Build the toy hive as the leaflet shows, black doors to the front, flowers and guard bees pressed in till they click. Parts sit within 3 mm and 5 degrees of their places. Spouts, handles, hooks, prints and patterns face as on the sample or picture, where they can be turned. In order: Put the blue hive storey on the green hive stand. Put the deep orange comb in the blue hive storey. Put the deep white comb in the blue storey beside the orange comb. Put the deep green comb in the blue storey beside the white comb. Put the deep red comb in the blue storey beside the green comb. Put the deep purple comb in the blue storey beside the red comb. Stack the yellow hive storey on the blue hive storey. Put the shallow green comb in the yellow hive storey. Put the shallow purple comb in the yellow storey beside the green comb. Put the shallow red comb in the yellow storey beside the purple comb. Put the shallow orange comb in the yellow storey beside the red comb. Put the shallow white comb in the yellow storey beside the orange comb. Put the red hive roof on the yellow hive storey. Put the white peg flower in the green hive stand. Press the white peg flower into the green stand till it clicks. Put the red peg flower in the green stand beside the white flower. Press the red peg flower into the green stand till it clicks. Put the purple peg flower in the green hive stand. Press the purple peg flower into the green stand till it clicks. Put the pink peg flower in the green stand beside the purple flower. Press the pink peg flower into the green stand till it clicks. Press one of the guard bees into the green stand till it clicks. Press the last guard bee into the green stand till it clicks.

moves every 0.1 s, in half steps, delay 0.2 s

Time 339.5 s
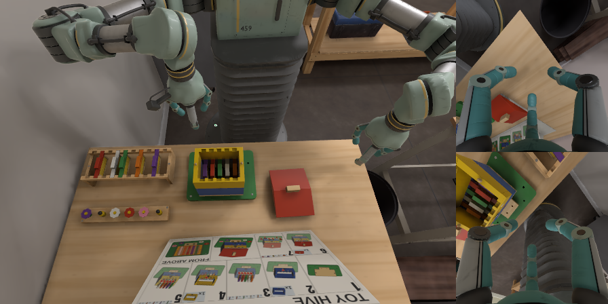C562 R472620345499600500478500598054t500465647i530517646m470518646e407575365 L598647328499600500598501483059t500538646i533481647m467481647e644597380

hold
hold
hold
hold
hold
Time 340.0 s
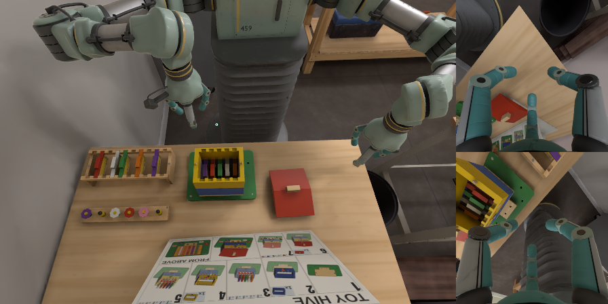C562 R471621346500600500479500598054t500465647i530517646m470518646e406575368 L597647327500600500598500482059t500538646i533481647m467481647e644597379

hold
hold
R494500501500494500500
R488502500502488499500
R478506495503476498500
R469510491506466499500
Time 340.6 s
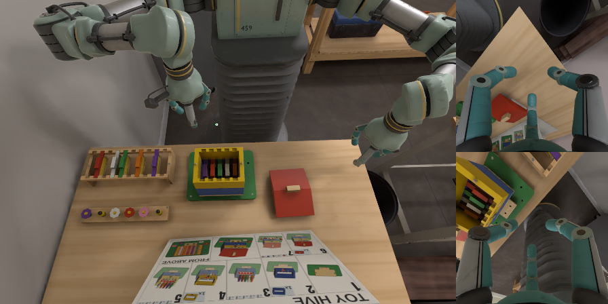C562 R471620346500600500479500598054t500465647i530517646m470518646e406575368 L597647327500600500598500482059t500538646i533481647m467481647e645597379

R461512489506458499500
R455514487506454499500
R454514486508450498500
R452514487508450498500
R452514487508448498500
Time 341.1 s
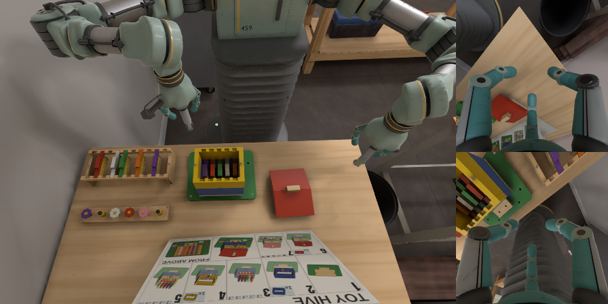C562 R465623344500600504458496591054t500465647i530517646m470518646e403575372 L597647327500600500598500482059t500538646i533481647m467481647e645597379

R452516487508448498500
R454516486506448499500
R454516486506448499500
R454514486506450499500
R452514487508450498500
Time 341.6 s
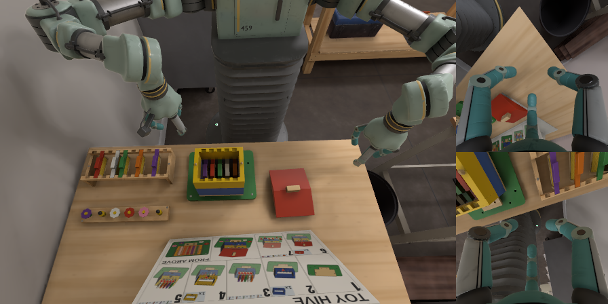C562 R457626341500600509432493573054t500465647i530517646m470518646e399574375 L597647327500600500598500482059t500538646i533481647m467481647e645597379

R452514487508448498500
R454516486509448499500
R454516486509448499500
R454516486507448500500
R454514486507448500500
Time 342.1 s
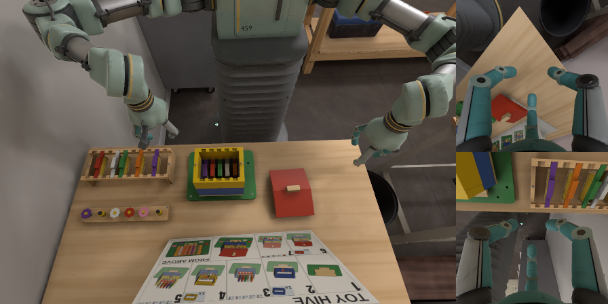C562 R447630338497599514409491541054t500465647i530517646m470518646e398573378 L597647327500600500598500482059t500538646i533481647m467481647e645597379

R455514487505448501500
R455514487507448503500
R455514487506448506500
R455516487504448507500
R455516487504448507500
